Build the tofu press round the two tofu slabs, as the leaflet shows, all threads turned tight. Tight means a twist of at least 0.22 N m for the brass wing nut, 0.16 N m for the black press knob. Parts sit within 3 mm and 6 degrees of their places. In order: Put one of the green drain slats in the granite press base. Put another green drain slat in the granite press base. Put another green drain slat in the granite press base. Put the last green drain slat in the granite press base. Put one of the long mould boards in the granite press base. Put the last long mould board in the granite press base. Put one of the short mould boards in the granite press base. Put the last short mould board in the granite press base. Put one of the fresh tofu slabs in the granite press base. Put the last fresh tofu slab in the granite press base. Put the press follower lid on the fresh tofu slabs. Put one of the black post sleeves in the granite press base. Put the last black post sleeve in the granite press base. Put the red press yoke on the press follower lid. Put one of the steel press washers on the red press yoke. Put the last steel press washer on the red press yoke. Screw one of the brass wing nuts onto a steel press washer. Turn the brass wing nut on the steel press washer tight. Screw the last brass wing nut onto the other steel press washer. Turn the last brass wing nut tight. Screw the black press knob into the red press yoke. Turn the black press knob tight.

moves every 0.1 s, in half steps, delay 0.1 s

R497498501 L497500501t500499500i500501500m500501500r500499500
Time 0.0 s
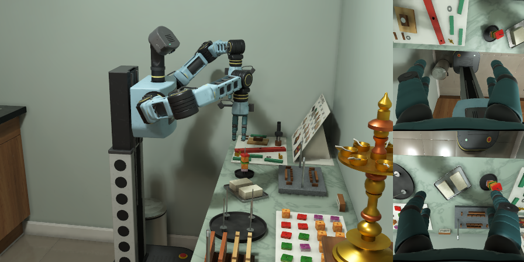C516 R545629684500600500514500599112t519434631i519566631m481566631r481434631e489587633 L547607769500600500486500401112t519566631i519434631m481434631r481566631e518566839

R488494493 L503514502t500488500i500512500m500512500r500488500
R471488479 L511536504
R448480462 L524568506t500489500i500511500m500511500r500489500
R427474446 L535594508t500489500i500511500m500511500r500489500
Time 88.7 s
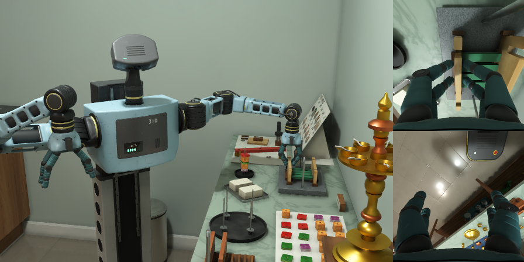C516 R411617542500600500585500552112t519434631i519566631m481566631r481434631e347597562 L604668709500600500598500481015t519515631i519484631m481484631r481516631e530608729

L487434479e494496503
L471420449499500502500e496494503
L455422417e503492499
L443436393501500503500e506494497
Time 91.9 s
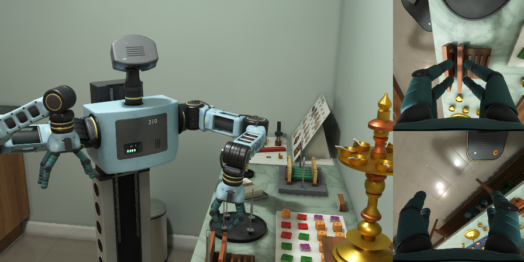C516 R411617541500600500585500552112t519434631i519566631m481566631r481434631e347597562 L523659551488599503598512484017t519517631i519483631m481483631r481517631e552608625

hold
hold
L501500503
hold
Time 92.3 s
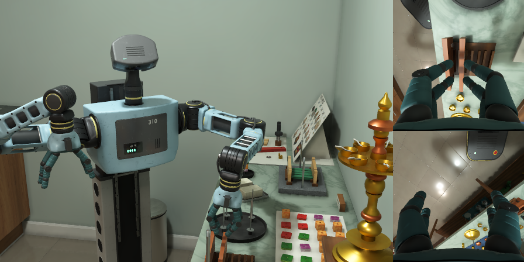C516 R411617541500600500585500552112t519434631i519566631m481566631r481434631e347597562 L521661549488599502598512484017t519517631i519483631m481483631r481517631e549609621

hold
hold
hold
L503500504
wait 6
L500510491
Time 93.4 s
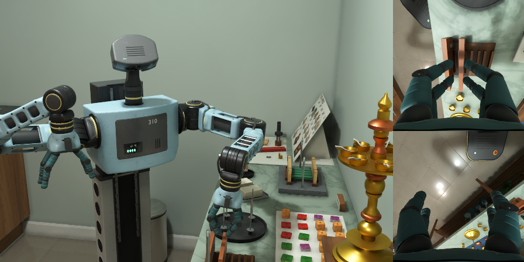C516 R411617541500600500585500552112t519434631i519566631m481566631r481434631e347597562 L521661549488599501598512484017t519517631i519483631m481483631r481517631e549609622

L500524479500498500500
L499538474
L500544479
L500546488500500500500
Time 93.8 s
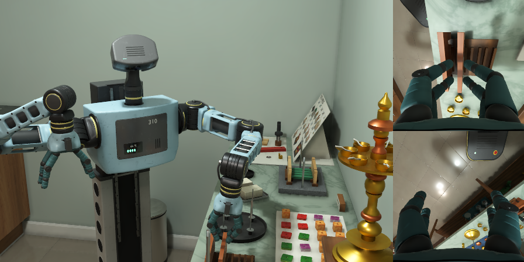C516 R411617541500600500585500552112t519434631i519566631m481566631r481434631e347597562 L521666545488599502598512485017t519517631i519483631m481483631r481517631e547611619

L501542498
L501528503
hold
hold
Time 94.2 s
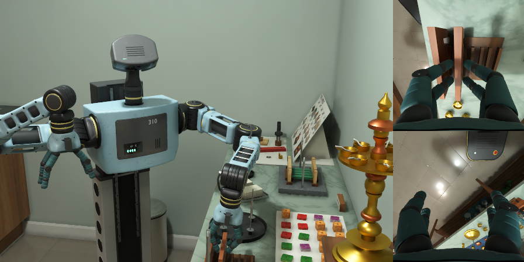C516 R411617541500600500585500552112t519434631i519566631m481566631r481434631e347597562 L521672544488599502598512484017t519517631i519483631m481483631r481517631e545614618

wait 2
Lt500496500i500504500m500505499r500495500
Lm500505499
Li500504500m500505500
Lt500496500i500504500m500504500r500495500
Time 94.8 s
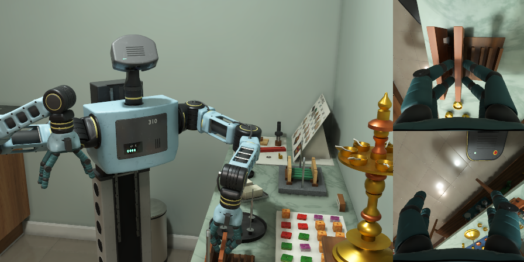C516 R411617541500600500585500552112t519434631i519566631m481566631r481434631e347597562 L521673544488599502598512484012t519514631i519485631m481486631r481514631e545614618

Li500504500m500499500r500501500
Lt500491496i500515494m500515493r500485493
L501500503t500482490i500529483m500530482r500470482
Lt500475484i500538471m500539471r500461471
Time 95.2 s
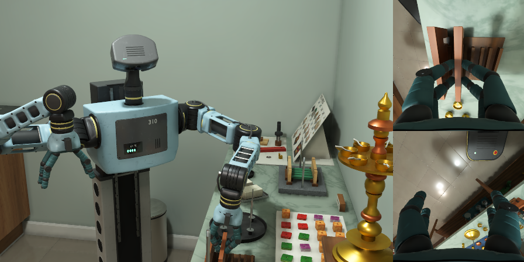C516 R411617541500600500585500552112t519434631i519566631m481566631r481434631e347597562 L521672544488599502598512484007t519511630i519488631m481488630r481512631e545614618

Lm500538472r500462472
Li500537473
Lm500537473
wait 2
L503470504
L503440506500498500500
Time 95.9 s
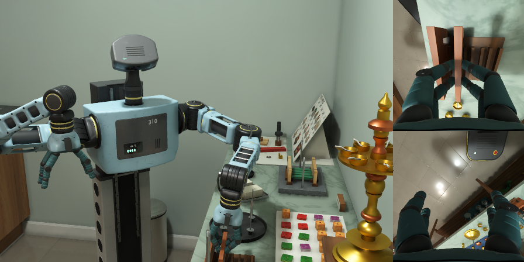C516 R411617541500600500585500552112t519434631i519566631m481566631r481434631e347597562 L521673544488599502598512484005t519510629i519489630m481489630r481510630e545614618

L512404520500494500500
L524384539500490500500
L537376557500484500500
L547376572500478500500
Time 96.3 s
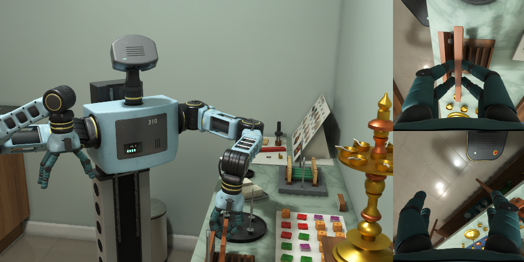C516 R411617541500600500585500552112t519434631i519566631m481566631r481434631e347597562 L523659546488599501598512487005t519510629i519489630m481489630r481510630e548608620

L553382582500474500500
L558394592501472498500
L568420604503468499500e552468596
L574450617503466499500
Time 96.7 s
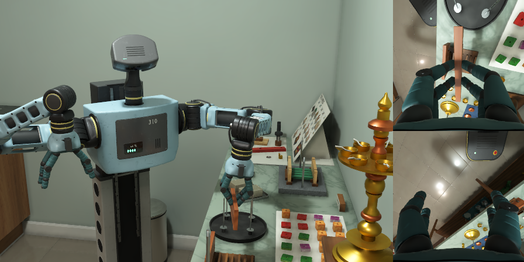C516 R411617541500600500585500552112t519434631i519566631m481566631r481434631e347597562 L531639559489599499599511501005t519510629i519489630m481489630r481510630e557601632

L581474626502462501500
L583486631503460499500
L584490632503460499500
L583492631503460499500
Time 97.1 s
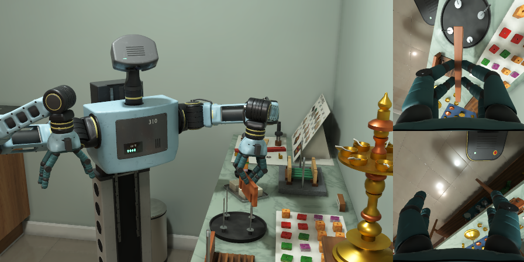C516 R411617541500600500585500552112t519434631i519566631m481566631r481434631e347597562 L544633579490599496597511522005t519510629i519489630m481489630r481510630e565599653

L583492631503460499500
L583494631503460499500
L584494629503460499500
L584494629503460499500
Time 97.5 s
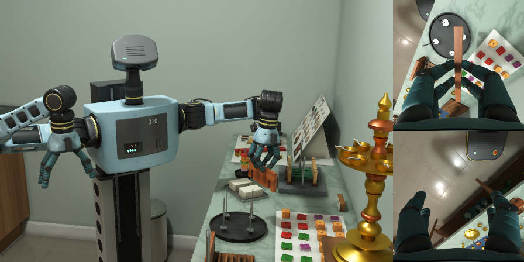C516 R411617542500600500585500552112t519434631i519566631m481566631r481434631e347597562 L558631601491599494589510544005t519510629i519489630m481489630r481510630e567601677

L583494631503458499500
L583492631503458499500
L583492631503458499500
L583492631503460499500
